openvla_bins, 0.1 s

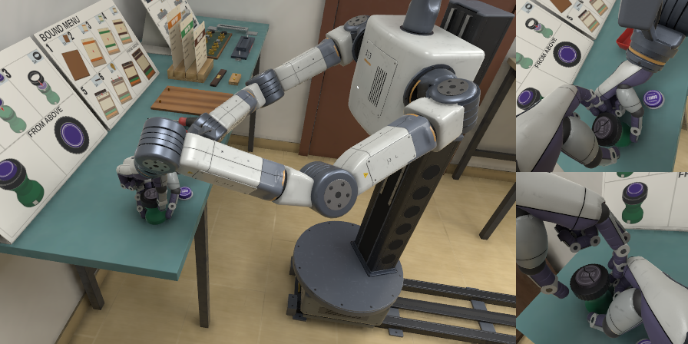R -229 91 793, -4 99 -15, -100 -5 -6, 25, tips 15 19 124, 14 73 125, 6 45 63, -10 42 56, -22 42 51. L -224 49 755, -7 77 63, 65 52 -56, 60, tips 15 -9 124, 24 -83 126, 6 -85 125, -10 -40 66, -21 -39 60. Base. Camera 599, 7 -77 -63

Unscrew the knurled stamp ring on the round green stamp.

128 128 128 128 128 128 25 128 128 128 128 128 128 128 128 128 128 128 128 128 128 128 128 128 128 128 128 128 121 128 119 128 128 138 129 128 137 128 128 128 128 128 128 128 128 128 128
